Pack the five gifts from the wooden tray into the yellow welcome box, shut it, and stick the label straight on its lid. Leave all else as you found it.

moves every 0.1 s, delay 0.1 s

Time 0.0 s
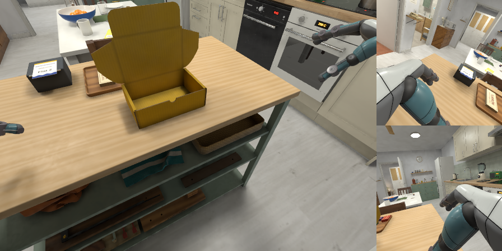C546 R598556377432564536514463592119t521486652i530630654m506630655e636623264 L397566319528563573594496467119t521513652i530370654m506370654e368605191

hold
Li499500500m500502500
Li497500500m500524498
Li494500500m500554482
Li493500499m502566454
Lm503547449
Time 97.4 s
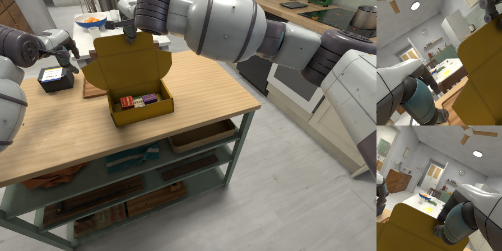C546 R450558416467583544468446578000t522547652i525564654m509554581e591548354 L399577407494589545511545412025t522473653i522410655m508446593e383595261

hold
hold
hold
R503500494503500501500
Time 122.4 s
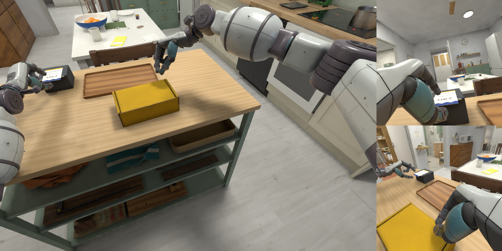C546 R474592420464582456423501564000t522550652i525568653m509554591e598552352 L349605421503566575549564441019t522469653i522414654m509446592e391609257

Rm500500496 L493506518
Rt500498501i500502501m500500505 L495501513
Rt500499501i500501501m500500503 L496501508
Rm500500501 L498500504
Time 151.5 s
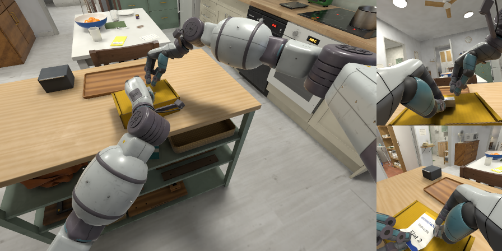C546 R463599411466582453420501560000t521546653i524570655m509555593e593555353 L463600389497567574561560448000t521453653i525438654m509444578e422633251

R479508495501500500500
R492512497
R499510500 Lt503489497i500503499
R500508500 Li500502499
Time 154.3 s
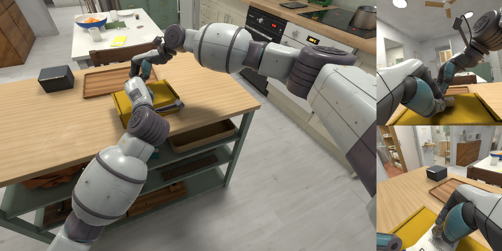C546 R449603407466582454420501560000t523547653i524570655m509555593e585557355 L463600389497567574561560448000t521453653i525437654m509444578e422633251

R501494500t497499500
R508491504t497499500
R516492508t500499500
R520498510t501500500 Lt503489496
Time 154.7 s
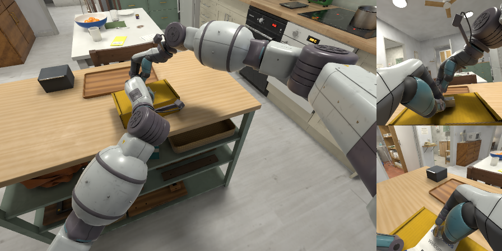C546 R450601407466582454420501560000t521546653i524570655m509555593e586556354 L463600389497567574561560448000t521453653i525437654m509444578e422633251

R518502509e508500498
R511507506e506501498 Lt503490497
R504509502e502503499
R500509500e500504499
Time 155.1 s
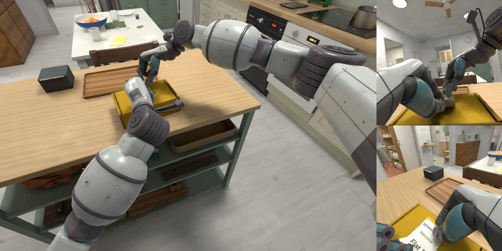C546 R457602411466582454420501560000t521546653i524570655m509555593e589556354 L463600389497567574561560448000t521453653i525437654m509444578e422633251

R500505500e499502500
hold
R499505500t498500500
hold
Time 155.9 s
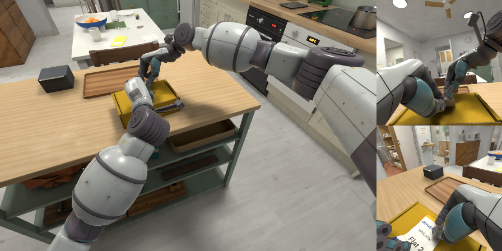C546 R457603411466582454420501560000t523546653i524570655m509555593e589557354 L463600389497567574561560448000t521453653i525437654m509444578e422633251

R499499499i500501501 L496501503494500497500t501497499i500501500
R500494499t496499500 L494500505489500494500t500501500i500499500e500491515
R503492493 L493499507487500493500e492483521
R506493486t501500500i500499499 L494498507488500494500t499502500e485478522
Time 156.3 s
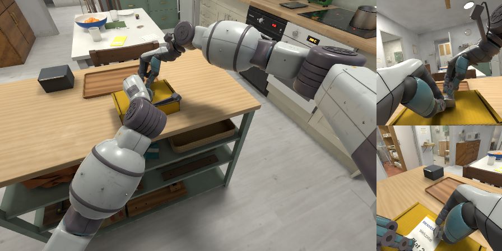C546 R458602410466582454420501560000t519545653i524571656m509555593e589556354 L462600390501574567564551442000t522454653i525437655m509444578e422631254

R508498482 L494499506490500496500t499501500i499498501e489482518
R508503484 L495500506492500497500t499502500i499495502e496489513
R505508490 L497501505t498506499i498486502m500501504
R501510497 L498501503t497511499i498487500m500502508
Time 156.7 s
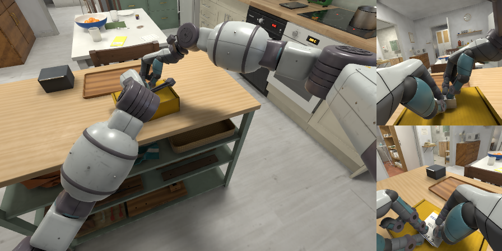C546 R460601404466582454420501560000t521545653i524570655m509555593e596555352 L460599392505582558566540437000t523455653i525435655m509444578e418625261

R499509500 Lt497512500i499490500m500502509
R499506500 Lt497510500i500496498m500500509
hold
R499505500 L500500501m500500503
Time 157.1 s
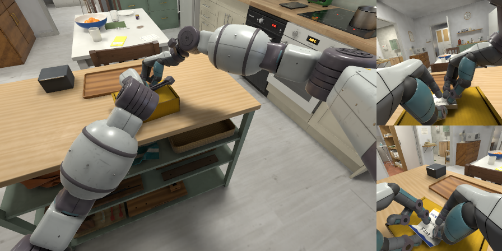C546 R461603403466582454420501560000t522546653i524570655m509555593e596556352 L460599393506582556566539436012t521467653i524424655m509446590e418624262

L500498501t499500501m500500502
L500496500t500498501
L501494499t501497501
L501492498t501496500
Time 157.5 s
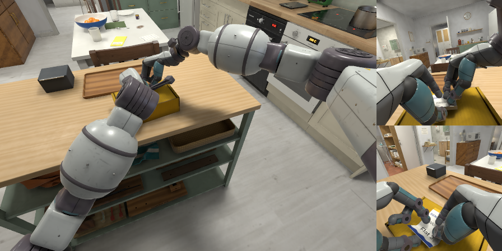C546 R461604403466582454420501560000t523546653i524570655m509555593e596556352 L460599393505582557566539436013t520469653i524424655m509446592e418624262

Rt497501500 L502490497t501496500
L502489497t502495499
L502487496t503495499e494492506
Rt494502499 L502484495t504495499e488487508
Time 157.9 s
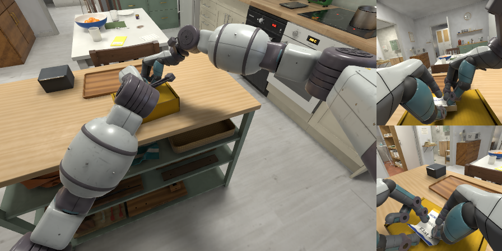C546 R461603403466582453420501560000t524545654i524570655m509555593e596556352 L460597392505582557566539437011t519467654i524424655m509446592e418623263

L504481491502500500500t505495499e484485507
Rt491501499 L507481488503500501500t505494499e488490504
Rt491497500 L507484487e495495502
Rt493496501 L506488490e500498502
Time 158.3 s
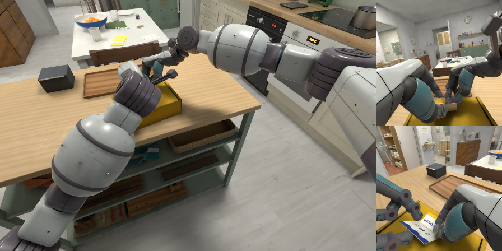C546 R461603403466582453420501560000t522549652i524570654m509555593e596556352 L462590389504581559566542438008t522463653i524424655m509446592e413619265

R501506500t496498500 L503492494
Rt500502499i500497499m500500498 Lt500499499
Rt500498501i500501501m499500500 Lt499501500
Rt499497501m500499500 Lt498501500
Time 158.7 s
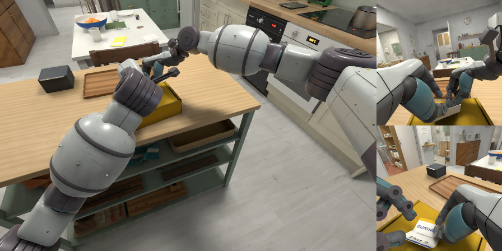C546 R461604403466582454420501560000t522548652i525569654m509555592e596557352 L463587387504581559566542438005t523461653i524424655m509446592e413618266

Ri500502501m500500501 Lt498500500
Rt498496501 Lt499498500
Rt497496501 L501501500
L503504498
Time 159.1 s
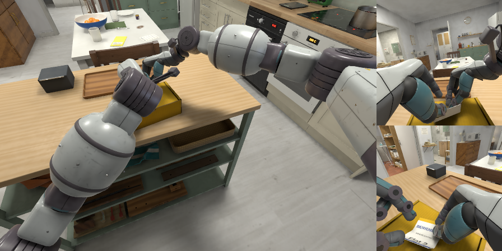C546 R461604404466582454420501560000t523548653i525570655m508554593e596556352 L463587387504581559566542438005t521461653i524424655m509446592e413618266

Rt497496501i499501500 L505507496
Rt497495501 L506509495
L507510495
L507512495
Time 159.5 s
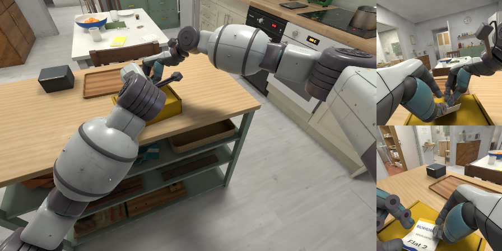C546 R461604404466582454420501560000t522547653i524570655m508554593e596556352 L465590385504581559566542438004t522459653i524424655m509446592e414620265

Rt497495502 L505514495
Rt496495502 L503513496e498505493
L499510497
Rt496494501 L496506497
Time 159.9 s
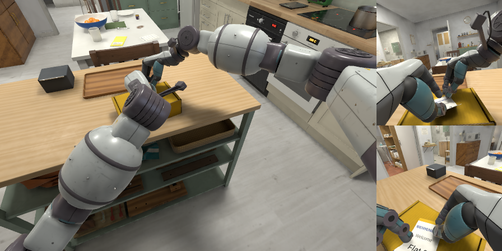C546 R461603404466582454420501560000t522547653i524571655m508554593e596556352 L467595383504581559566542438004t522459653i524424655m509446592e415623262

L494503498
Rt496493501 L493502499
Rt496493501 L492501499
L491501499
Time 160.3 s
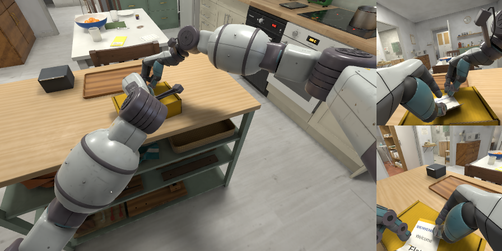C546 R461603404466582454420501560000t522547653i524571655m508554593e596556352 L465596381504581559566542438004t523460653i524424655m509446592e413623260

L490501500t497499500
Rt496492501 L490502500t495499500
L491503500t492499500
Rt495492501 L492503500t490500500
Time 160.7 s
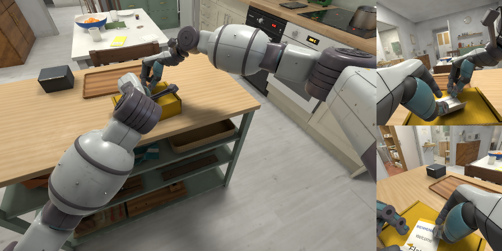C546 R461603403466582454420501560000t522546653i524571655m508554593e596556352 L462595381505580559566542438003t528459653i524424655m509446592e411623258

Lt488500500
L495504501t487501500
Lt486502500
Rt494495500 Lt486504500
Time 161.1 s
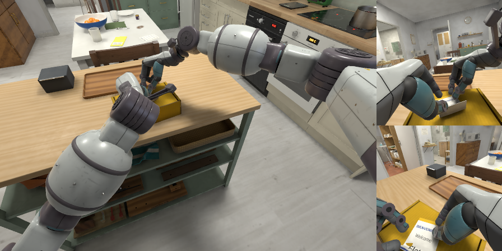C546 R461603403466582454420501560000t522544653i524571655m508554593e596557352 L461595381505580559566542438000t527456653i524424655m509446592e411623258

Lt485505500
L497502502t484506500
Rt494496501 L499498504t484507500
L503494506t499503500e500494508
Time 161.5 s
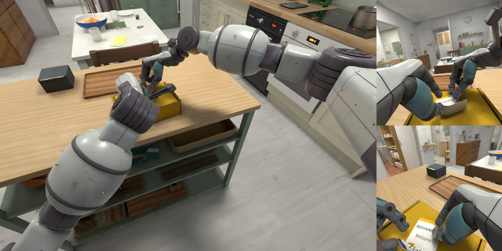C546 R461603403466582454420501560000t522544653i524571655m508554593e596557352 L461595381505581559566542438004t513459653i524424655m509446592e411623258

Rt494497501 L506495507t508499500
Rt494498501 L506498507t510498500
Rt494498500 L506500507
Rt494498500 L505499506
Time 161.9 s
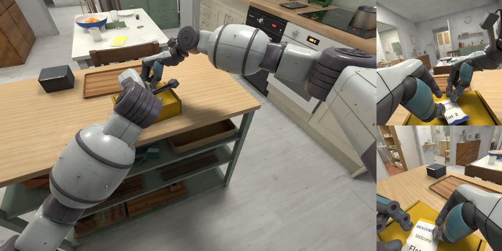C546 R461603403466582454420501560000t522544654i524571655m508554593e596556352 L463593384504581559566542438004t520460653i524424655m509446592e412622261

L504499506
Rt494498500 L503497505
L501496503
Rt494499500 L499495502
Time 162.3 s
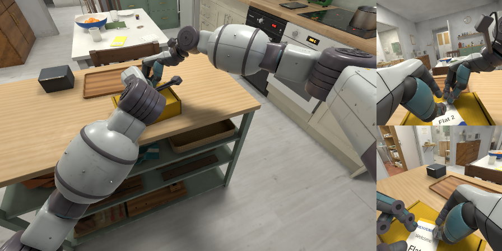C546 R461603403466582454420501560000t522544654i524571655m508554593e596556352 L465592386504581559566542438004t521460653i524424655m509446592e414621263

L498494502
R500503500 L498494502
R500497501 L498495501
R511492502t494499499 L498497501
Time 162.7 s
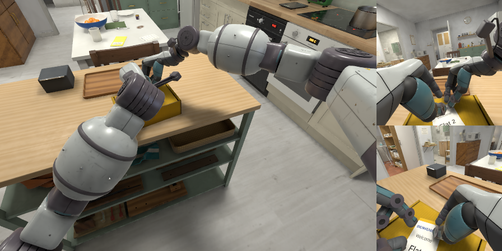C546 R461603403466582453420501560000t521545654i524571655m508554593e596556352 L464590386504581559566542438004t521460653i524424655m509446592e414620265

R530490503t497500499e523493493
R545493503t503501500e533494488
R550499503t505501500e534498486
R539506502e526501488
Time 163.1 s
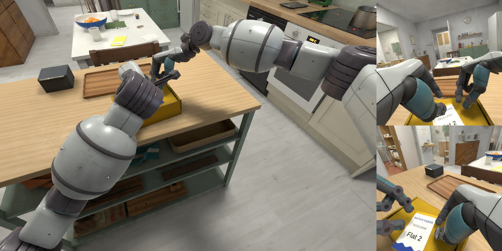C546 R471600404466582454420501560000t516544653i524571655m508555593e605554349 L464589386504581559566542438004t521460653i524424655m509446592e414619264

R518512501
R502512501
R498510501
R499506500t501500500
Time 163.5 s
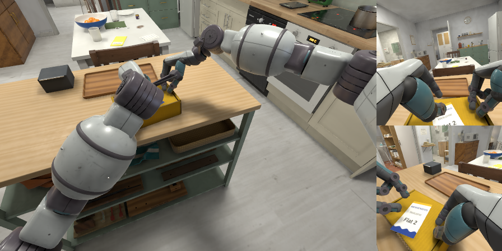C546 R481604405466582454420501560000t521545653i524571655m508555593e611555346 L464589386504581559566542438004t521460653i524424655m509446592e414619265

R500506499
hold
Rt499500501i500499500
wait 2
Rt498500500
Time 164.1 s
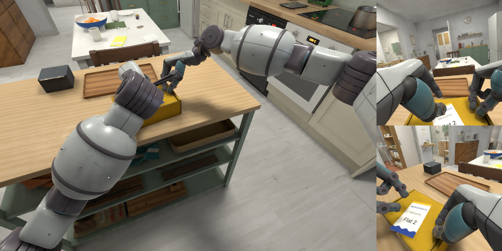C546 R481604405466582454420501560000t522546653i524571655m508555593e611556346 L464589386504581559566542438004t521460653i524424655m509446592e414620265

L500502498501499500500t500504500i499496500e497500499
Rt497499500i500500499 L502503493502498502500t500508500i499492500e498502496
L504506485503495504500t500509500i499491500e502507493
L507509477505492506500e506511489
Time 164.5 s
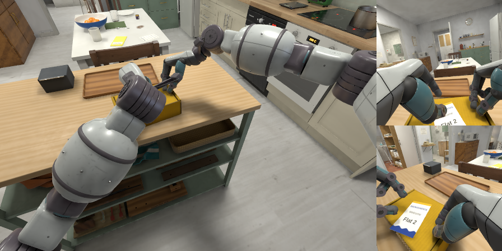C546 R482604405466582454420501560000t523546653i524570655m508555593e611556346 L464589384503580560566544439009t521463653i523421655m509446593e413620264

Rt497499500 L508514473506490507500e508514487
Rt496499500i500500501 L507518474507489508500e509514487
L505523479506488507500e510514488
L503526486506488507500e511513490
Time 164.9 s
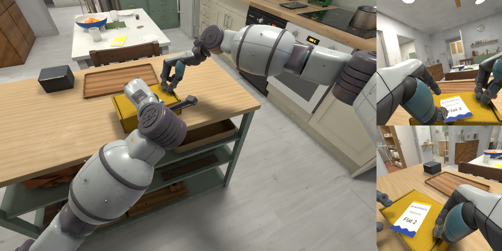C546 R481604405466582454420501560000t522547653i524571655m508555593e611556346 L466595373485573567569556455018t521469653i523415655m509446593e416625259

Rt496498500 L502526493505490506500e510510492
L500523499504493504500e507507494
L497516504502495503500
L497510505
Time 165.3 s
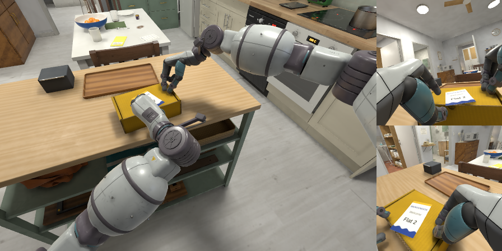C546 R481604405466582454420501560000t522546653i524570655m508555593e611556346 L466603370472567569570564467018t521469653i523415655m509446593e419629255

Rt496498500 L498504504
L499502502
Rt495498500
hold
hold
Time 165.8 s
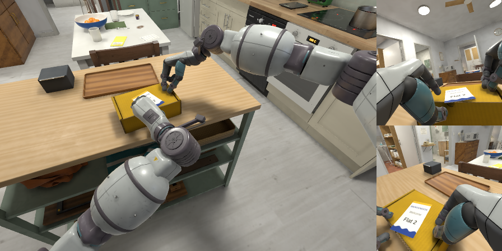C546 R481604405466582454420501560000t522546653i524570655m508555593e611556346 L466606372469566568569565469018t521469653i523415655m509446593e420630255

hold
hold
L500501502
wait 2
Rt495498500
hold
L499501501
L497501503
L495501506
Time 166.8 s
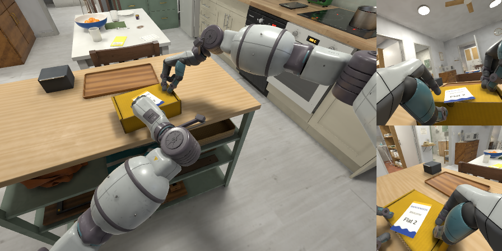C546 R481604405466582454420501560000t522546653i524570655m508555593e611556346 L466606372469566568569565469018t521469653i523415655m509446593e420630255

L496499506
Rt495498501 L497497505
L499495503
L499494501
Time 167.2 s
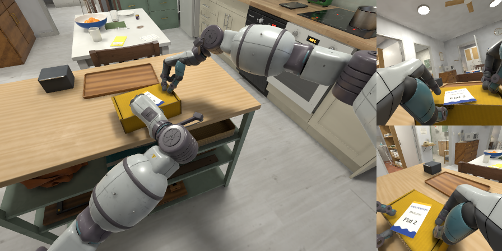C546 R481604405466582454420501560000t522546653i524570655m508555593e611556346 L464605374469566568569565469018t521469653i523415655m509446593e420629256

Rt494498500 L500493501
Rt494497500 L500493502e498496504
L500494502e498496505
L499494503
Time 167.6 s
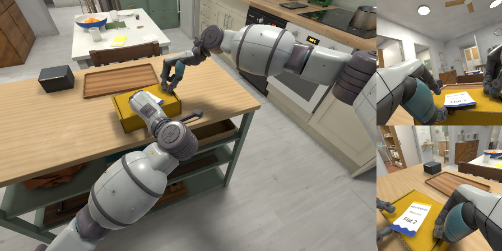C546 R481604405466582454420501560000t521546654i524570655m508555593e611556346 L464602374469566568570565469018t521469653i523415655m509446593e420628257

L499495505
L499496507
Rt495497500 L499498505
hold
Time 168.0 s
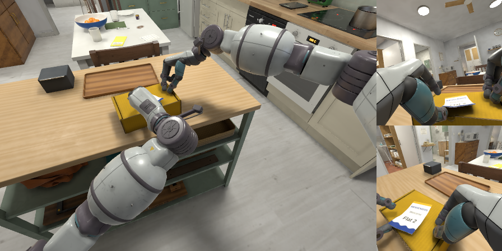C546 R481604405466582454420501560000t521546653i524570655m508555593e611556346 L464600376469566568569565468018t521469653i523415655m509446593e420627259

hold
hold
L501502503t500498500i500502500
L502502505t500495500i500505500
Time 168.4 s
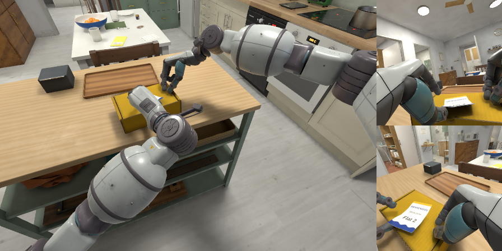C546 R481604405466582454420501560000t521546653i524570655m508555593e611556346 L463599376469566568569565469018t521469653i523415655m509446593e420627259

L504502507
L505502509t500496500i500505500
L507503510t500497500i501505500
L508503509t500497500i501505500e506497507
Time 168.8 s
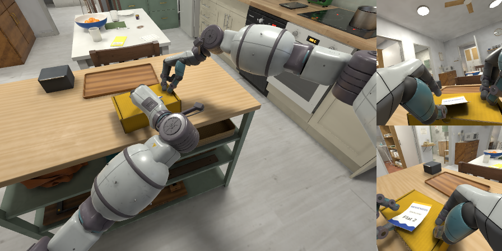C546 R481604405466582454420501560000t521546653i524570655m508555593e611556346 L465600378469566568570565469011t521464653i523420655m509446593e422627261

L509502508t500497500i501505500e506497507
L509502508t500496500i500505500e507498507
L508503507t500496500i500505500
L506503505t500496500i500505500
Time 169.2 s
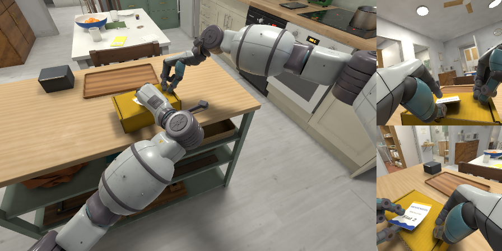C546 R481604405466582454420501560000t521546653i524570655m508555593e611556346 L468601381469566568570565469005t521461653i524425655m509446593e425626264

L504503502t500496500i501505500
L503503500t500496500i501505500
Lt500496500i501505500
Lt500496500
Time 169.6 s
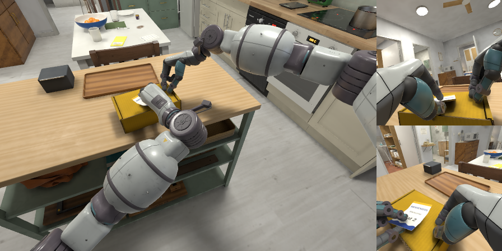C546 R481604405466582454420501560000t521546653i524570655m508555593e611556346 L470601383469566568569565469000t522456653i525431655m509446593e427626264

Lt500496500
Lt500496500
Lt500499500i500504499
Lt500495498i501508497m500500499
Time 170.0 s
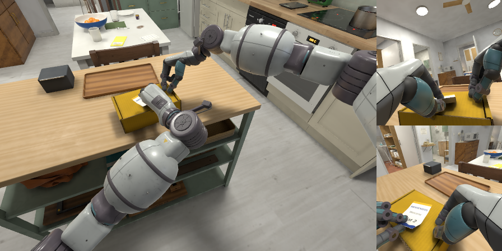C546 R481604405466582454420501560000t521546653i524570655m508555593e611556346 L471602382469566568569565469000t522452654i525433656m509446593e427626264

Lt501492497i502512496m500501496
L499497501t501490496
L499493502m500500496
L497489504t501490497m500500496
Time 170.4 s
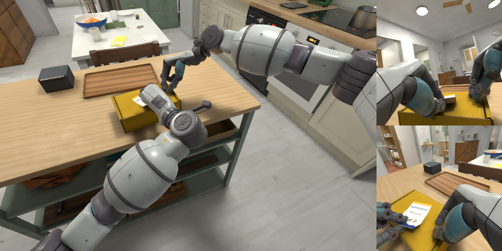C546 R481604405466582454420501560000t521546653i524570655m508555593e611556346 L470601383469566568569565469000t522452653i525436655m509447589e427626265

L495487505m500500496
Rt496498501 L493487507t501490497m500500496e495492507
L492489508m500500496
L493490507t501492497m500500496
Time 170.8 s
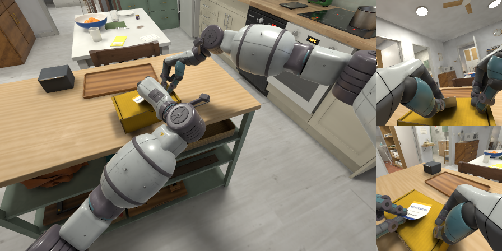C546 R481604405466582454420501560000t521546653i524570655m508555593e611556346 L468596384469566568569565468000t522452653i525436655m509446584e426624267

L496491505t500495498i500506498
Rt495497500 L497489503i501506498m500499498
L498487502t502492498i501507498
L497486503t503490497m500498498
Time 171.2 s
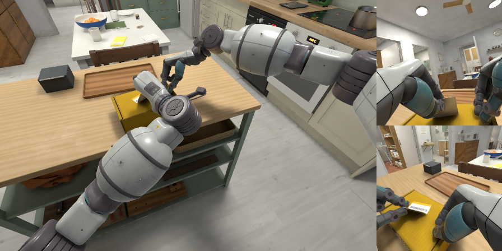C546 R481604405466582453420501560000t522545654i524570655m508555593e611555346 L466592387469567568570564468000t520453653i525437655m509446580e425622269

L494488506t502494499i501504499m500499499e496493506
Rt495497500 L492487508e495491507
L492487508501501500500m500500501e493492505
L494491505503506502500
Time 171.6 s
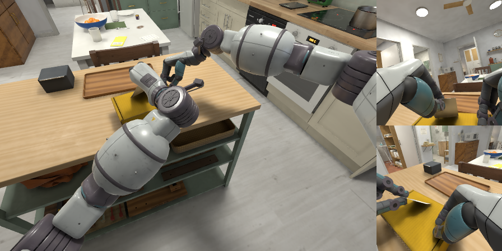C546 R481604405466582454420501560000t522546653i524570655m508555593e611556346 L464586389469566568570565469000t521452653i526436655m509444579e424619272

L496495502506511504500
Rt495498500 L496497500508514504500t502493498i500506498m500500501
L497497500508515504500t502492498i500507498m500500499
L498498500507514504500t503491497i501508497e467496481
